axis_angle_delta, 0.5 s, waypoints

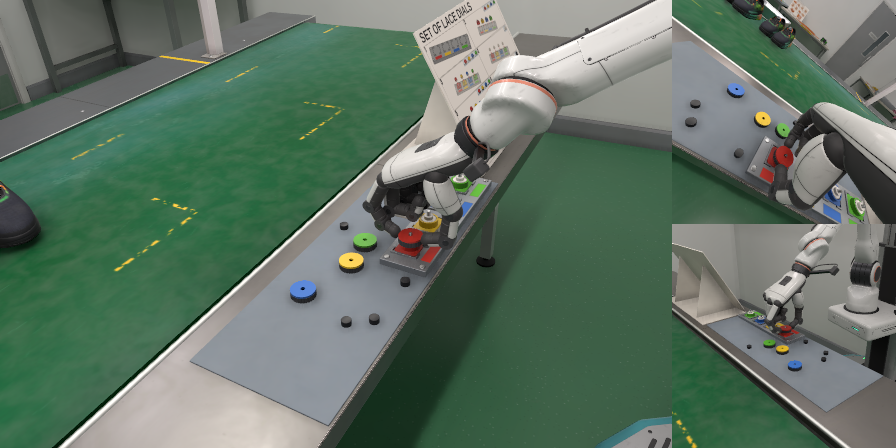R 606 214 23, 3 0 -100, 99 16 3, 19, tips 24 38 154, 24 95 157, 9 62 101, -14 57 89, -30 56 81. Camera 183 839 551, 57 -61 -55, -76 -65 -6

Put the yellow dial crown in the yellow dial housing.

position: 0.5 0.7 1.7; gripper: 2.8; thumb: -0.1 -0.5 0.0; index: -0.1 0.7 0.0; middle: 0.0 0.0 0.3; ring: 0.0 0.0 0.3; little: 0.0 0.0 0.2
